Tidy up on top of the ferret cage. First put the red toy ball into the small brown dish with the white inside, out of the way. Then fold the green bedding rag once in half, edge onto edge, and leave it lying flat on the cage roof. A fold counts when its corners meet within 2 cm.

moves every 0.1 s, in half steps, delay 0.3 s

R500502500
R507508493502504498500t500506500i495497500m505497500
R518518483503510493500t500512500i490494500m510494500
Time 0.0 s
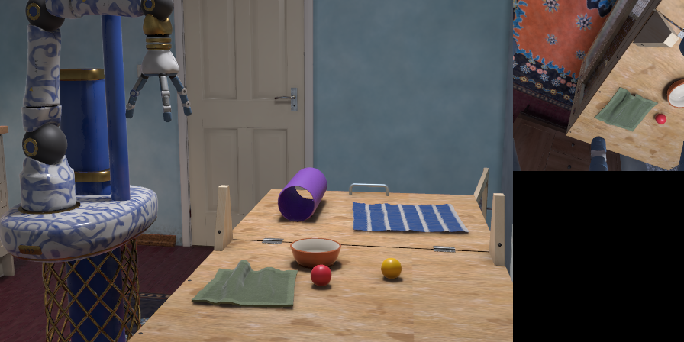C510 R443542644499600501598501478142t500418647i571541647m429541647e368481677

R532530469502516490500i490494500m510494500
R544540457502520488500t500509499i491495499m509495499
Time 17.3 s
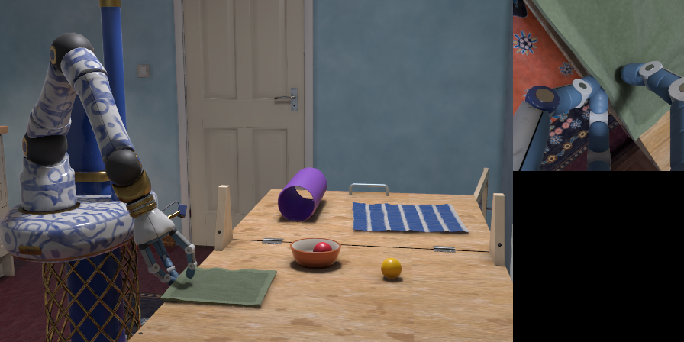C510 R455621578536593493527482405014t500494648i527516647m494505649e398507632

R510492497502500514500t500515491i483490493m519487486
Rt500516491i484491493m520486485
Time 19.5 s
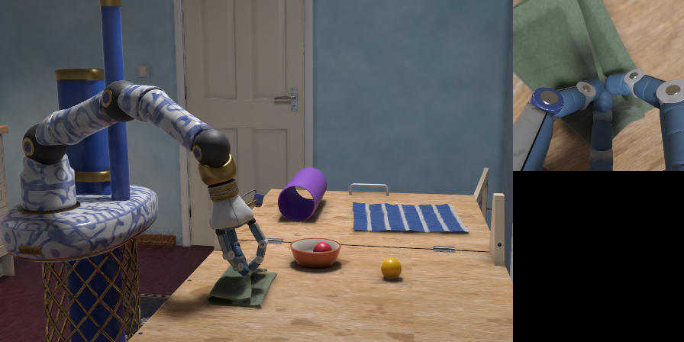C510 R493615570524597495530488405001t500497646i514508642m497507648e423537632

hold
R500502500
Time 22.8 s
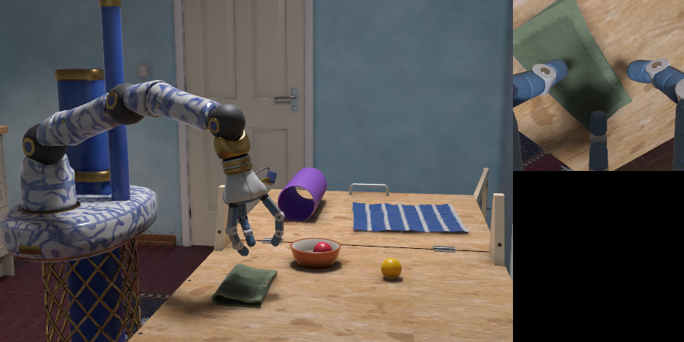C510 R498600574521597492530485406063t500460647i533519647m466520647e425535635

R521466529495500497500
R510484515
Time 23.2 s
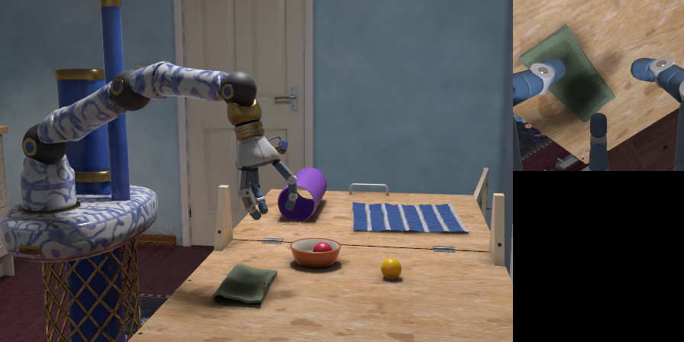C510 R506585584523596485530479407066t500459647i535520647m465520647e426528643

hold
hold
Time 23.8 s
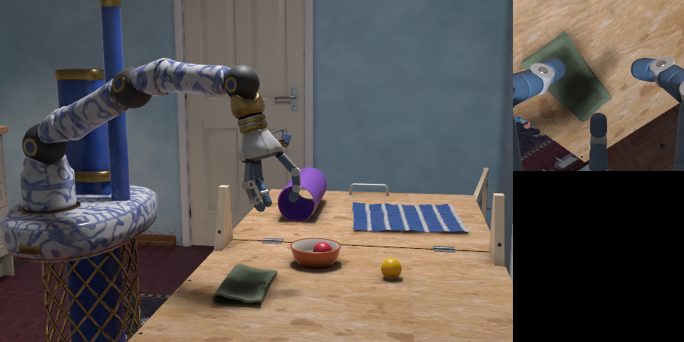C510 R507584585524596485529478407066t500459647i535520647m465521647e426528643

hold
hold
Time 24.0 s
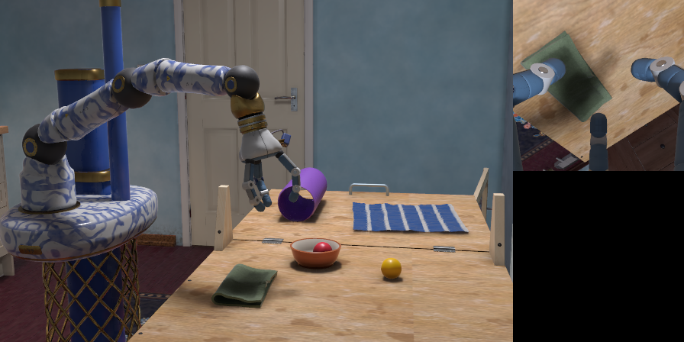C510 R507584585524596485529478407066t500459647i535520647m465521647e426528643

hold
hold
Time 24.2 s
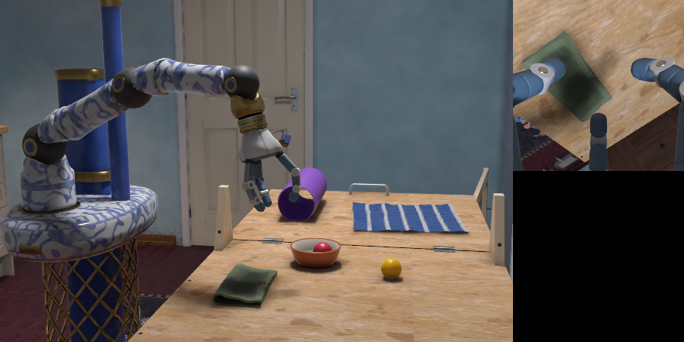C510 R507584585524596485529478407066t500459647i535520647m465521647e426528643

done
